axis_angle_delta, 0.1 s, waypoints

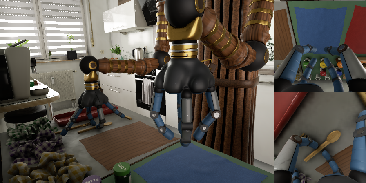R 580 -294 765, 0 0 -100, 17 99 0, 26, tips 0 -23 163, 144 0 159, 0 23 162, -144 0 159. L 645 193 898, 0 0 -100, -57 82 0, 44, tips 0 32 179, 31 0 179, 0 -32 179, -32 0 179. Base. Camera 1019 409 1100, -70 -68 -22, -69 72 -5

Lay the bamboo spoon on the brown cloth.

right position: -0.1 0.1 -0.2; rotation: -0.09 -0.49 0.87 0.4; gripper: 2.7; thumb: 0.0 0.0 -0.1; index: 0.3 0.0 -0.3; middle: 0.0 0.0 0.0; ring: -0.3 0.0 -0.3
left position: 0.0 0.0 0.0; rotation: 0.02 -1.00 0.07 0.3; gripper: 4.4; thumb: 0.0 0.0 0.0; index: 0.0 0.0 0.0; middle: 0.0 0.0 0.0; ring: 0.0 0.0 0.0
